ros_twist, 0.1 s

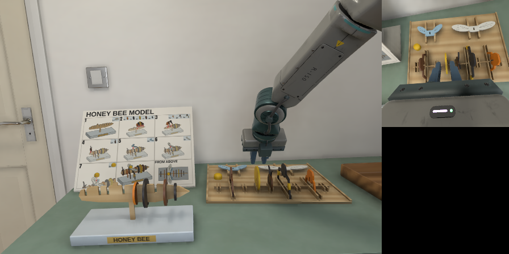R 734 62 116, 61 -5 -79, -9 -100 0, 22. Base. Camera 45 264 355, 98 0 -18, -1 -100 -4

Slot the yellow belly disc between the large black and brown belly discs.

twist: {linear: {x: 0.006, y: -0.012, z: -0.061}, angular: {x: 0.00, y: 0.00, z: -0.09}}
gripper: {position: 0.022}
cmd_vel: {linear: {x: 0.000, y: 0.000}, angular: {z: 0.00}}
